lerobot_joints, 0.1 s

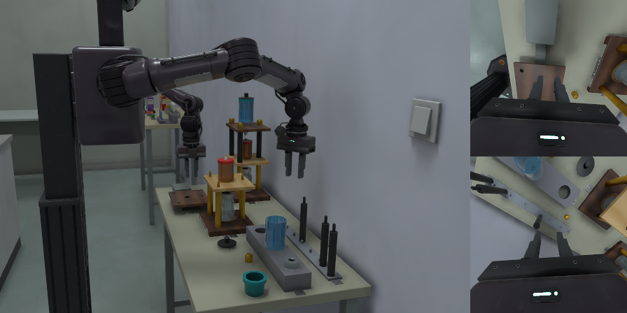R joints 104 16 -117 68 -73 21 103, 589 -125 230, -1 0 -100, -62 79 0, 32. L joints 97 80 -124 119 -65 -12 37, 342 347 112, 1 0 -100, 100 1 1, 22. Torso joints 759. Base. Camera 56 -1367 602, 26 94 -23, 97 -26 1
{"right_j1.pos": 103.8, "right_j2.pos": 16.4, "right_j3.pos": -117.4, "right_j4.pos": 67.9, "right_j5.pos": -73.1, "right_j6.pos": 21.0, "right_j7.pos": 103.3, "right_grip.pos": 29, "left_j1.pos": 96.7, "left_j2.pos": 79.8, "left_j3.pos": -123.9, "left_j4.pos": 119.3, "left_j5.pos": -64.7, "left_j6.pos": -12.1, "left_j7.pos": 36.8, "left_grip.pos": 20, "t1.pos": 759.4, "forward.pos": 0.0, "left.pos": 0.0, "turn_left.pos": 0.0}

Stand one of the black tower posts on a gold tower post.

{"right_j1.pos": 99.2, "right_j2.pos": 15.5, "right_j3.pos": -116.5, "right_j4.pos": 60.1, "right_j5.pos": -73.5, "right_j6.pos": 19.1, "right_j7.pos": 113.8, "right_grip.pos": 29, "left_j1.pos": 96.7, "left_j2.pos": 80.0, "left_j3.pos": -123.9, "left_j4.pos": 119.4, "left_j5.pos": -64.7, "left_j6.pos": -12.1, "left_j7.pos": 36.7, "left_grip.pos": 20, "t1.pos": 759.5, "forward.pos": -0.1, "left.pos": -0.1, "turn_left.pos": 0.0}
